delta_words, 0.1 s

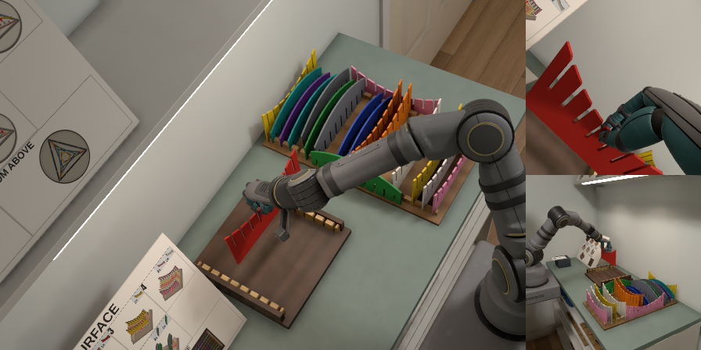R -178 1246 747, -10 99 13, -82 -15 55, 0, tips 13 32 104, 17 44 106, 3 44 105. Base. Camera 1453, -11 83 55, 99 14 0

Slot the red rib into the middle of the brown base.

R left 12 down 26 near 9 tipaway 0t501513496i500491497m501496498 B500500500
